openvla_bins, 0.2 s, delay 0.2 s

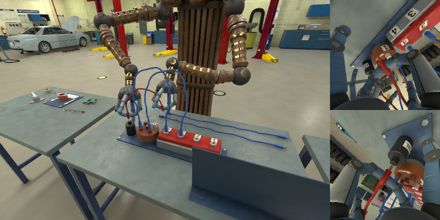R -208 39 846, -2 98 -21, 100 0 -6, 10, tips 0 -15 161, 115 0 177, 1 14 160, -129 0 171. L -17 -3 882, -22 97 -9, 92 18 -35, 10, tips 0 14 161, 115 0 177, 2 -15 161, -116 0 177. Base. Camera 592, -2 -86 -51

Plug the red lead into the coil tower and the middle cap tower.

128 128 128 128 128 128 0 128 128 128 128 128 128 128 128 128 128 128 128 128 128 128 128 128 128 0 128 128 128 128 128 128 128 128 128 128 128 128 128 128 128
